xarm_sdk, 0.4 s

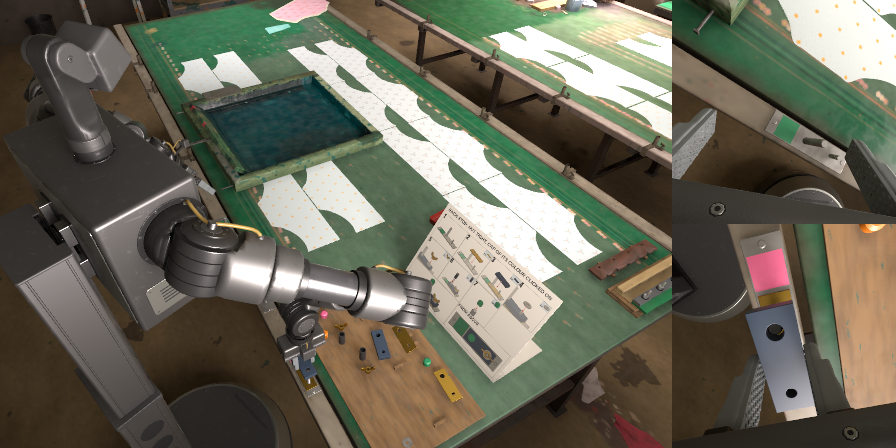R 246 -263 855, 0 0 -100, 95 -30 0, 34. L 429 427 939, 50 -18 -85, 0 -98 20, 110. Base. Camera -140 -758 1960, 51 50 -70, 69 -72 -1
right.set_servo_cartesian([246.3, -262.5, 855.1, -179.9, -0.1, 72.4])
right.set_gripper_position(260)
left.set_servo_cartesian([428.8, 426.8, 939.1, 166.4, -29.3, 6.9])
left.set_gripper_position(850)
base.move(0.0, 0.0, 0.0)

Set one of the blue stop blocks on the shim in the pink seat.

right.set_servo_cartesian([246.4, -262.4, 848.4, -180.0, -0.1, 72.3])
right.set_gripper_position(0)
left.set_servo_cartesian([428.7, 426.6, 939.5, 166.4, -29.3, 6.9])
base.move(-0.1, 0.0, 0.0)
